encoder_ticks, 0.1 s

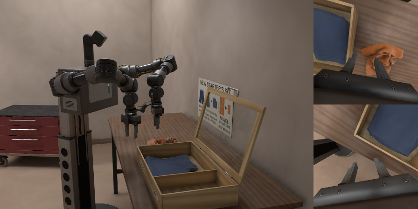R joints 108 10 -114 119 -64 6 -68, 419 -85 199, 0 0 -100, 100 -8 0, 50. L joints 106 21 -114 119 -67 5 49, 448 150 199, 0 0 -100, -68 73 0, 51. Torso joints 794. Base. Camera 1311 -1350 717, -49 85 -22, 87 50 -1
3274,2163,755,3407,1322,2114,1272,50,3260,2287,756,3398,1282,2108,2601,51,794,0,0,2048

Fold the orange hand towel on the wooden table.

3275,2164,756,3409,1322,2113,1274,50,3260,2286,756,3400,1282,2107,2604,51,794,10,1,2122
